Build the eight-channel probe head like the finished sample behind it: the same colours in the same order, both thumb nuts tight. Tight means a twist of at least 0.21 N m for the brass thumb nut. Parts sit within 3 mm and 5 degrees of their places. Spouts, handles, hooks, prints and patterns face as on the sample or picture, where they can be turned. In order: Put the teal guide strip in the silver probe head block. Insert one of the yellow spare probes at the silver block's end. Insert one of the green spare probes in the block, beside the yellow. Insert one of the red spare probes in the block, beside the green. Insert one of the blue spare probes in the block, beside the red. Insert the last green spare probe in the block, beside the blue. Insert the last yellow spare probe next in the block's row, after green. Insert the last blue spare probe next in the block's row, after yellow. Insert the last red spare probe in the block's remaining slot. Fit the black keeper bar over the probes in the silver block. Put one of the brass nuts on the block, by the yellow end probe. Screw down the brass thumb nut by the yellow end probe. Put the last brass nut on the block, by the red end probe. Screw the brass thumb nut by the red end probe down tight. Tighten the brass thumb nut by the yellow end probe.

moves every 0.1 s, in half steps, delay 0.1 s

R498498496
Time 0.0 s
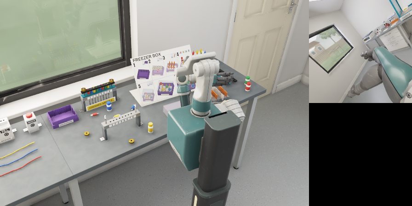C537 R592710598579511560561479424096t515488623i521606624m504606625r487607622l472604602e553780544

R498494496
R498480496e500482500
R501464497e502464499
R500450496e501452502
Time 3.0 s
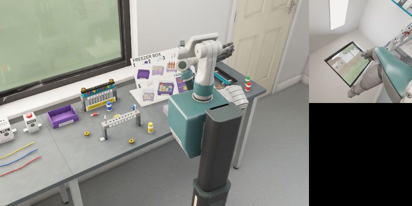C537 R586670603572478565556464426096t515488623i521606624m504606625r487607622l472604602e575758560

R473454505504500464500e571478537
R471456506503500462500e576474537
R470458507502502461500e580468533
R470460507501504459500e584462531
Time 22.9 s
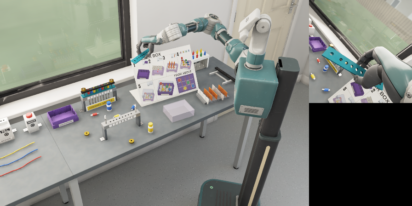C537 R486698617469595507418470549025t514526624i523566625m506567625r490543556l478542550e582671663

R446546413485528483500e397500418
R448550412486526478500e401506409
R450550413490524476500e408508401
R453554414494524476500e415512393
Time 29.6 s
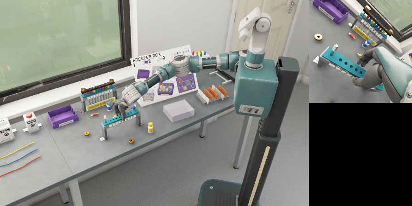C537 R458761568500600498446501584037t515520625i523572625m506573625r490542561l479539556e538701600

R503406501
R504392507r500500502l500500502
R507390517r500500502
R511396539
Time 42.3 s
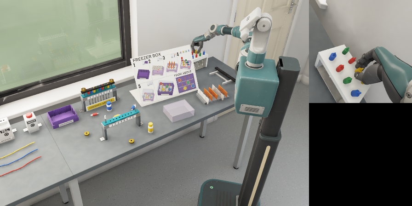C537 R579760751492600504410491543008t515535625i524558625m506559626r490540566l479539560e645692672

Rt500507498i500499499m500497499
Rt501513496i499498498m500494498r500500498l500500498
Rt502513496r500500497l501500497
R502492495t501513496i499496499m500494498
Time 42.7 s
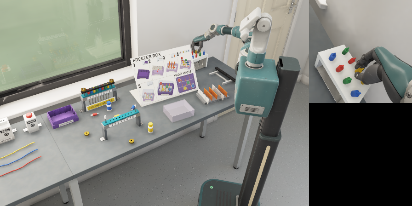C537 R579760751492600504410491543006t515536625i524556625m506558625r490540565l479539559e645692672

R500476496m499493497r500500497l501501497
R500454496r500500497
R500428496i499495498m499492497l500500498
R500410496r500500497l500500498
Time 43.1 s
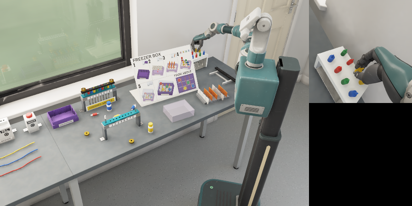C537 R579754751492600504410491543005t516537625i524556625m506558625r491540561l479540555e647691671

R502402495
R498400492r500500497l500501498
R488396486t500513496r499501498l500501498
R475394474
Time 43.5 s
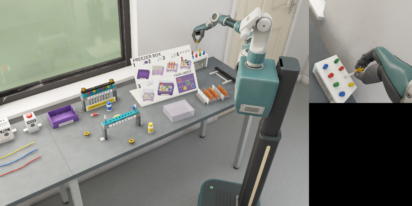C537 R579734750492600504410491543005t516537625i524555625m506558626r491540558l479540553e649690670

R460402458503500501500t501515495m500492496r500501499l500501499e492500502
R445414443505502502500i498495498m500491496r500501499l500501499e496502502
R435430430509502504500t501515495e504502498
R428440422514502506500r500501499e510502497
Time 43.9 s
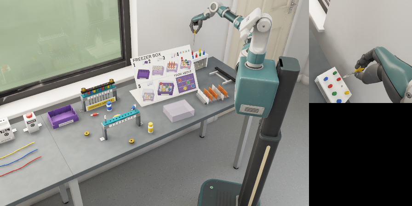C537 R571717743492600505411490544005t516537625i524555625m506558626r490541557l478541552e649690670

R426450419522502511500r500501499
R427454416523502515500
R429458415524502517500
R428460413523500518500
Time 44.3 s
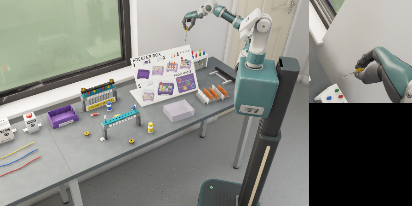C537 R554704726484596521413476543005t516537625i523556625m506558626r490542556l478542551e652690669

R428462413516500519500
R428462413511500517500
R428464413502500512500
R430468413497500508500
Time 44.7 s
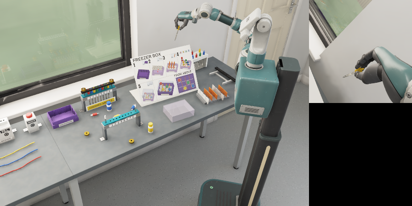C537 R540697712474591532416462540005t516537625i523556625m506558626r490542556l478542551e650690670

R431470410495500507500
R432474409494502505500t500515495m500490495r499501500
R433478406492502506500e433488510
R435482405492500506500e431484506
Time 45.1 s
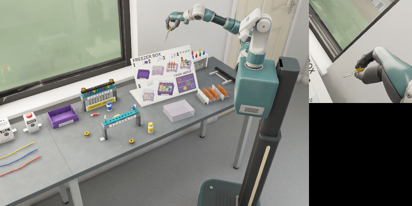C537 R523691691469591528419459542005t516537625i523555625m506558625r490543556l478542551e633688674

R439486403492500506500e434480503
R441492400494500505500
R443496399494500505500
R445502398491500505500
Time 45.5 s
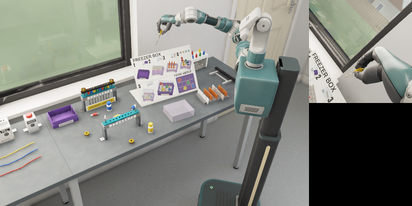C537 R510689671465591524421458544005t516537625i523555625m507558625r490543556l478542551e618684675

R447506397491500505500
R450510395491502505500
R452514394493502504500e418486482
R454518393493500504500
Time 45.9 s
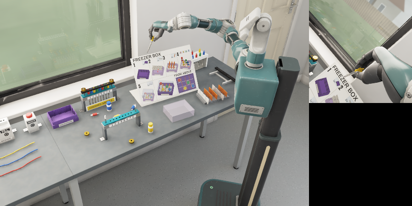C537 R498690650463591519423459548005t516537625i523555625m507558625r490543556l478542551e600682672

R456524394493500504500t499515495i500496499
R459528395491500500500
R461530394490500494500
R461532394488500486500e412490451
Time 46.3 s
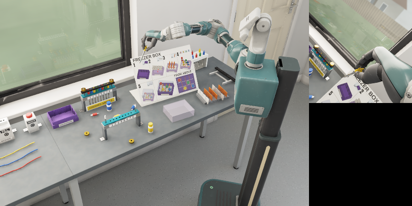C537 R489696628462592514423461550005t515537625i524555625m507558625r490543556l478542551e582681665

R462536396489502479500
R462536396491502473500
R464538395492502471500
R464540395494502471500e416496415
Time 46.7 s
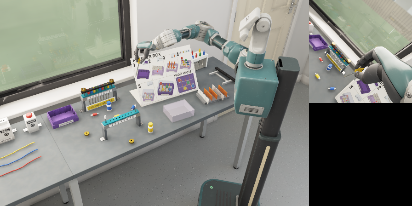C537 R481704606478597507419478554005t515537625i524555625m507558625r490543556l478542551e563679650

R466542396497502477500e426498414
R470544398499502485500
R473548404500502491500
R478552419m499489495
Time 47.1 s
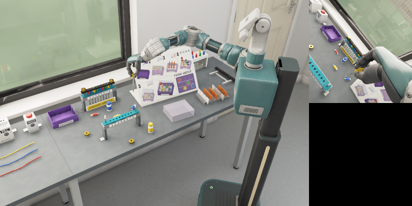C537 R474713585493600505417491555005t515537625i524555625m507558625r490543556l478542551e548681633

R487548448
R496538475
R501520493
hold
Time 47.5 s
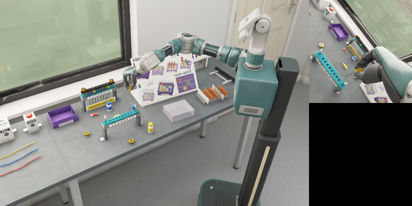C537 R472722576494600505417492556005t515537625i524555625m507558625r490543556l478542551e545685627

hold
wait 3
R504498498
hold
hold
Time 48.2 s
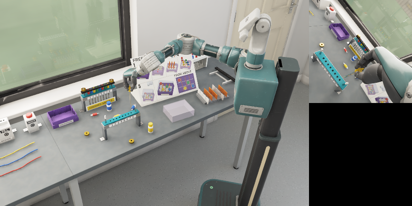C537 R472723576494600505417492556005t515537625i524555625m507558625r490543556l478542551e545685627

R502500499
hold
Rt500515495m499489494l501499501
Rm499493497
hold
Rl501499501
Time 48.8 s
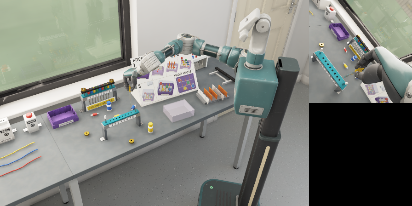C537 R472723576494600505417492556005t516537625i524555625m506558625r490543556l479541552e545685628

Rt500514495
Rl501499501
hold
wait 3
R503514494503500501500
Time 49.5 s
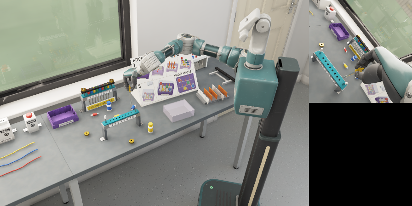C537 R472723576494600505417492556004t516537625i524555625m506558626r490543557l479540553e545685628

R504530491505500502500e498506496
R504550491505500502500
R503556492505500502500
R503554494
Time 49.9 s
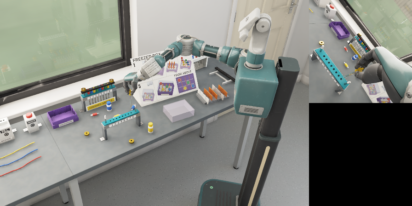C537 R472732575493599508417489555004t516537625i524555625m506558626r490543557l479540553e545688627

R503540496503500501500
R503540496
R501550497
R501562497
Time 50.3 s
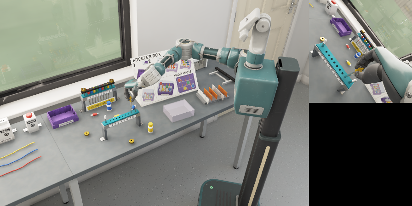C537 R472741575492599509417488555004t516537625i524555625m506558626r490543557l479540553e544694626

R502568499e501530497
R503568496
R503560496
R503546496
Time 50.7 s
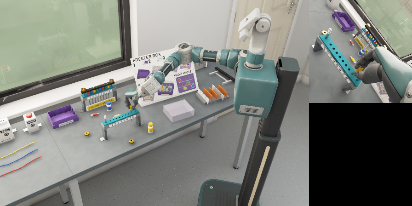C537 R472755575492599509418488555004t515538625i524555625m506559626r490543557l479540553e545700625

R503530496
R503514496
hold
hold
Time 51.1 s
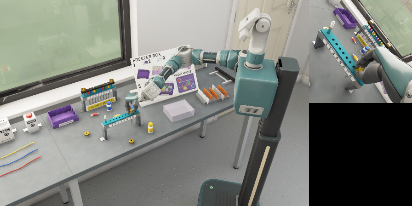C537 R472759575492599510418488555004t515538624i524555625m506559626r490543557l479540553e545702625

Rt500507498i499498499m500496498l500499501
Rt500499500i500499500m500499500l500500501
R503498496i500501500m500501500l500501500
Rt500498500i500502500m500501500l500501500
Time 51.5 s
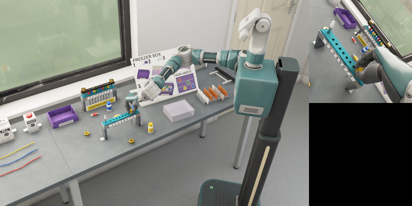C537 R472759575492599510418488555007t515537625i524556626m506560626r489543557l478540553e545702625

Rt500498500i500502500m500502500
Rt500497500i500503500m500502500
Rt500491500i500509500m500508499r500498503l501499502
Ri499509500m501509499r500499503l501499504
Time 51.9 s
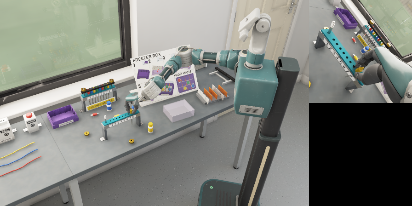C537 R472759575492599509417488555015t515533625i524561626m506564626r489543557l478540553e545702625

Rm501506499r501497504l501499503
Ri500502500m501499500r500499505
Rr500499505l500500502
Rm500497500r500500504
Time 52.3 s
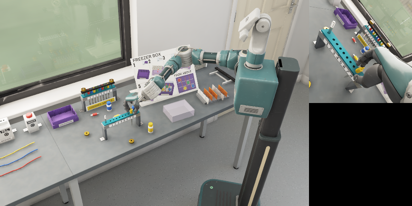C537 R472759575492599509417488555026t515527625i524567626m507568625r490540563l479539556e545702625

hold
Rr500500502l501500502
R501490497
R501474497
R502448499
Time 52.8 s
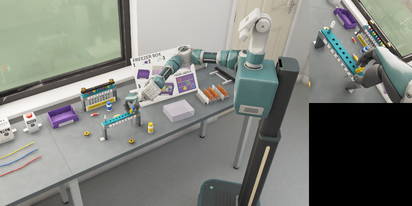C537 R472758575492599509418488555025t515527625i524567626m507567625r490540566l479539559e545701625

R502418499e499458507
R504398507e502446512
R506390520e506440520
R511398539
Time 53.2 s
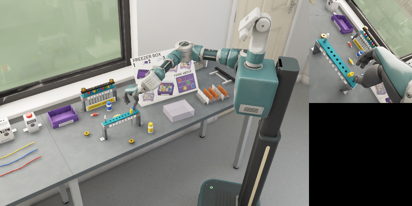C537 R472740576492599509418488555025t515527625i524567626m507567625r490540566l479539559e545691628

R516406557500498500500
R520414573500498504500
R524428585501498511500e551472573
R527440592502498517500e565478581
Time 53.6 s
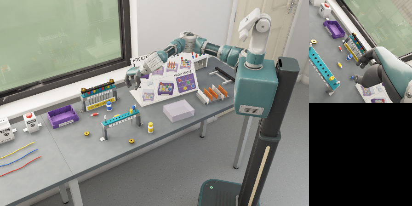C537 R475722590490599509417486555025t515527625i524567626m507567625r490540566l479539559e553684641

R532448596503498523500e575488583
R533454598505498527500e583498581
R535458597508498528500e590504577
R535462597510498524500e592506569
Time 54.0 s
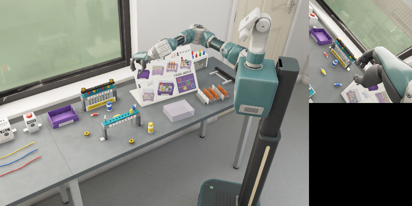C537 R481711610473596511420471553025t515527625i524567626m507567625r490540566l479539559e570682657

R537464598511498521500e595508561
R538466600512498514500e595506552
R538468600510498506500e592500542
R538472600509498500500
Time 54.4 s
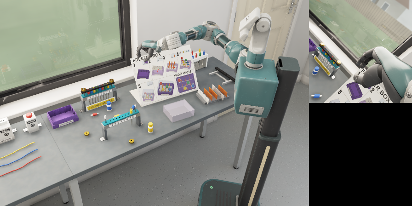C537 R488704632461590518424457549025t515527625i524567626m507567625r490540566l479539559e589683668

R541478600507500496500
R545480600507500496500
R549486599507500496500
R552492597507498496500
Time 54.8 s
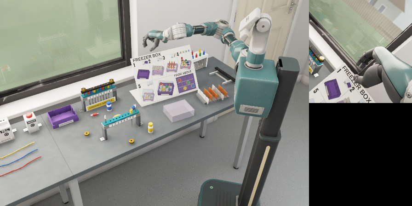C537 R495700651462590522423456546025t515527625i524567626m507567625r490540566l479539559e603684673

R555498598508498494500
R557502597506500495500
R560506593507500496500
R563514591506500495500
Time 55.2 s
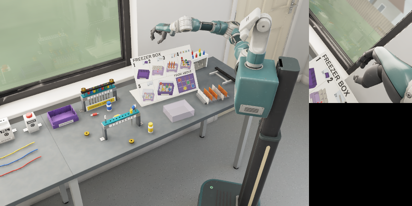C537 R508699675465590526421457543025t515527625i524567626m507567625r490540566l479539559e624687675

R565520590506498495500
R566524588506498495500
R567526585505500493500
R567530582502500490500
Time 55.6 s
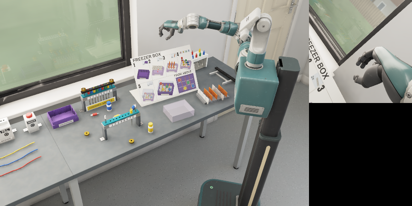C537 R522704694469590530418458540025t515527625i524567626m507567625r490540566l479539559e640689673

R569532581495500487500
R569536581487498484500
R569538581481498481500
R570542579478498480500
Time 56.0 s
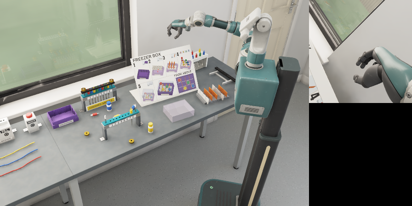C537 R536711711478594524414469542025t515527625i524567626m507567625r490540566l479539559e647689671

R571544576476498481500
R570548574478498484500
R568556571483498489500
R564566563489498492500
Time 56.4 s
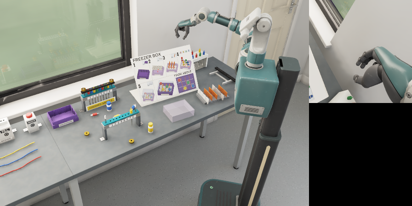C537 R551722727489599508411487544025t515527625i524567626m507567625r490540566l479539559e648689671

R561576556494498497500
R550586544
R537592533
R524582519
